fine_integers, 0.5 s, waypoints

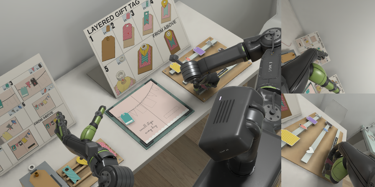R 361 -466 8, 7 -3 -100, -24 -97 1, 7, tips 18 31 106, 18 61 107, 6 45 66, -10 42 59, -22 41 53. L 416 129 456, 52 -86 5, -83 -48 27, 96, tips 15 12 123, 21 -106 124, 4 -106 125, -13 -107 122, -28 -104 102. Base. Camera -157 639 1389, 39 -52 -76, -84 -55 -5
36105,-46583,798,30964,-3729,1199,667,1781,3128,10640,1823,6131,10742,623,4459,6602,-969,4160,5859,-2156,4119,5323,41628,12899,45601,15889,-6272,14325,9600,1505,1196,12310,2112,-10564,12424,394,-10617,12530,-1257,-10691,12154,-2811,-10443,10219,0,0,0

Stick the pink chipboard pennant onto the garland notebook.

36116,-46553,1775,30963,-3719,1195,0,1771,3265,10481,1894,5713,10576,623,4460,6592,-975,4167,5837,-2104,4077,5356,41661,12887,45591,15879,-6269,14331,9600,1505,1195,12310,2112,-10563,12425,394,-10616,12531,-1257,-10692,12153,-2811,-10442,10219,1,3,0
